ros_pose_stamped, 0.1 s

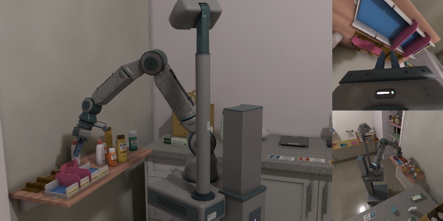R 496 343 1054, 18 31 -94, -90 45 -2, 16. Base. Camera -866 1088 1501, 71 -68 -17, -69 -72 -2
pose: {position: {x: 0.4959, y: 0.3427, z: 1.0541}, orientation: {x: -0.520, y: 0.835, z: 0.085, w: 0.158}}
gripper: {position: 0.0158}
base: {forward: 0.0000, left: 0.0000, turn_left: 0.000}

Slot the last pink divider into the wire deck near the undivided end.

pose: {position: {x: 0.5116, y: 0.3411, z: 1.0501}, orientation: {x: -0.586, y: 0.790, z: 0.104, w: 0.145}}
